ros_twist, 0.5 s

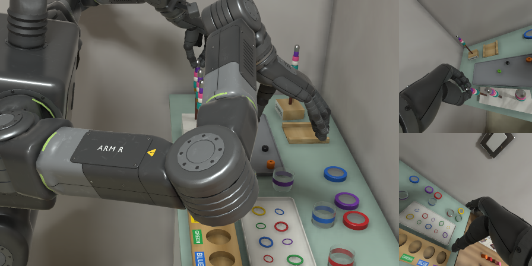R 471 -98 1055, 0 0 -100, 100 0 0, 96, tips 15 -12 123, 21 106 124, 4 106 125, -13 107 122, -28 104 102. L 364 405 960, -1 1 -100, -84 -54 1, 5, tips 17 -36 124, 23 -56 125, 6 -55 125, -10 -40 61, -21 -40 55. Base. Camera 235 -1071 1584, 8 87 -48, 100 -7 4

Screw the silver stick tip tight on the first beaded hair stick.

right_twist: {linear: {x: -0.001, y: 0.000, z: 0.000}, angular: {x: 0.00, y: 0.00, z: 0.00}}
right_gripper: {position: 0.096}
right_thumb: {thumb_x: 0.000, thumb_y: 0.000, thumb_z: 0.000}
right_index: {index_x: 0.000, index_y: 0.000, index_z: 0.000}
right_middle: {middle_x: 0.000, middle_y: 0.000, middle_z: 0.000}
right_ring: {ring_x: 0.000, ring_y: 0.000, ring_z: 0.000}
right_little: {little_x: 0.000, little_y: 0.000, little_z: 0.000}
left_twist: {linear: {x: 0.000, y: 0.003, z: 0.001}, angular: {x: 0.00, y: -0.01, z: -1.79}}
left_gripper: {position: 0.000}
left_thumb: {thumb_x: -0.004, thumb_y: 0.000, thumb_z: 0.000}
left_index: {index_x: 0.000, index_y: 0.000, index_z: 0.000}
left_middle: {middle_x: 0.001, middle_y: -0.003, middle_z: 0.001}
left_ring: {ring_x: 0.000, ring_y: -0.001, ring_z: -0.006}
left_little: {little_x: -0.001, little_y: 0.000, little_z: -0.004}
cmd_vel: {linear: {x: 0.000, y: 0.000}, angular: {z: 0.000}}
